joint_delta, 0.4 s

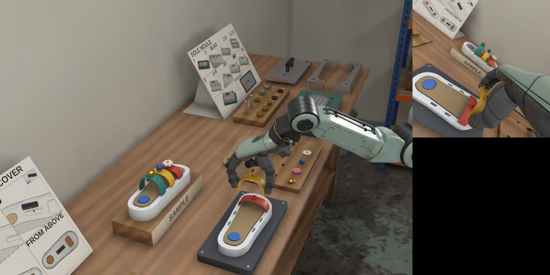R joints -51 16 103 -22 -89 32, 490 410 121, 1 0 -100, 97 23 1, 74, tips 20 8 149, 31 101 150, 8 101 150, -14 51 68. Torso joints 697. Base. Camera -125 1301 879, 57 -66 -49, -77 -64 -4

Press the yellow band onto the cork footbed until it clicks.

R452516424475538563485t501516499i499492499m500493499r500499500 B500500500
